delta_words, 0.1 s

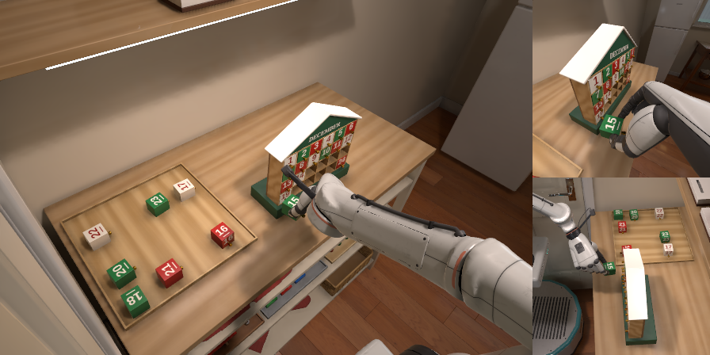R 133 720 622, -37 88 31, 65 1 76, 22, tips 22 36 176, 22 95 178, 9 64 89, -14 60 80, -31 59 73. Base. Camera 852, 4 71 71, 100 -6 0

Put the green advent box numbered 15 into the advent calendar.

R right 49 up 5 away 41 tipaway 1 cw 6 tipright 1 close 15t502525493i503476492m500500500r500500499l501500501 B500500500
